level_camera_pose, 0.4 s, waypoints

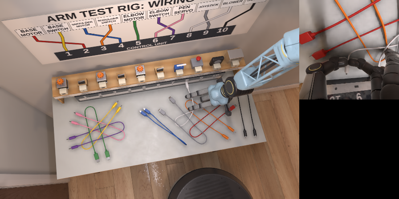R 301 1149 358, -16 98 11, -97 -13 -20, 0, tips 0 -14 157, 30 108 170, 0 6 159, -30 110 169. Base. Camera 1157, 0 96 30, 100 0 0
R575787340484598511403487480000t500500500i500500500m500500500r500500500 B500500500

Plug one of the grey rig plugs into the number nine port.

R577787337482598511403484480018t500490502i500514490m500515501r500509493
